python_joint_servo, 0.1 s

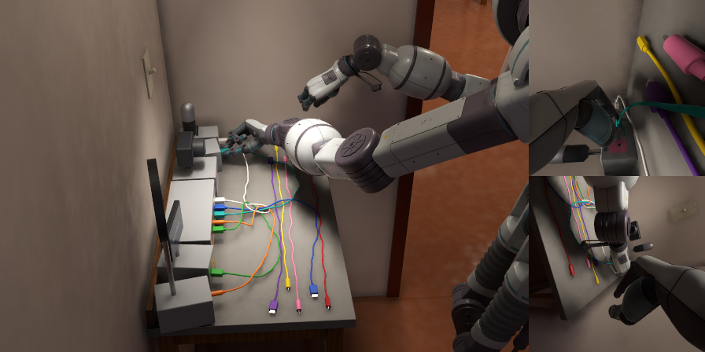R joints 1 33 10 120 30 -64 -43, 573 -445 150, 38 -46 -80, 77 64 0, 8, tips 21 38 153, 24 78 155, 8 54 93. L joints 59 -11 -85 45 -32 -38 38, 819 -313 43, 82 26 -51, -41 89 -21, 2, tips 19 -43 153, 24 -74 155, 9 -56 78. Torso joints 563. Base. Camera 326 1274 1084, 19 -80 -57, -98 -21 -4
right.servo_j([0.025, 0.568, 0.169, 2.089, 0.519, -1.112, -0.749])
right.gripper.move(0.008)
right.move_thumb(0.021, 0.038, 0.153)
right.move_index(0.024, 0.078, 0.155)
right.move_middle(0.008, 0.054, 0.093)
left.servo_j([1.031, -0.189, -1.490, 0.789, -0.564, -0.670, 0.664])
left.gripper.move(0.002)
left.move_thumb(0.019, -0.043, 0.153)
left.move_index(0.024, -0.074, 0.155)
left.move_middle(0.009, -0.056, 0.078)
torso.move(0.563)
base.move(0.000, 0.000, 0.000)

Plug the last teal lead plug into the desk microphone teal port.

right.servo_j([0.028, 0.568, 0.167, 2.086, 0.518, -1.112, -0.749])
left.servo_j([1.025, -0.185, -1.484, 0.767, -0.640, -0.645, 0.751])
left.gripper.move(0.001)
left.move_thumb(0.024, -0.073, 0.141)
left.move_index(0.029, -0.045, 0.142)
